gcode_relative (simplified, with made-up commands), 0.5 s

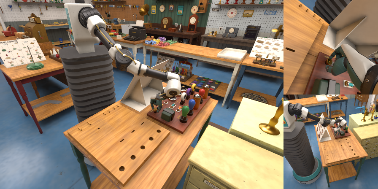R 251 -569 28, 0 0 -100, -20 98 0, 16, tips 15 26 124, 15 69 126, 6 44 71, -10 41 62, -21 40 56. Base. Camera -213 -1184 597, 43 74 -51, 87 -49 1

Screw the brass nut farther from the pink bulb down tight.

G91 G1 X-1.0 Y1.8 Z-0.7 A0.0 B0.0 C0.0 S19.5
M100 (thumb) -0.2 -3.2 0.2
M100 (index) 0.2 2.0 -1.0
M100 (middle) 0.0 -0.5 1.5
M100 (ring) 0.1 -0.4 3.1
M100 (little) -0.3 -1.0 2.8
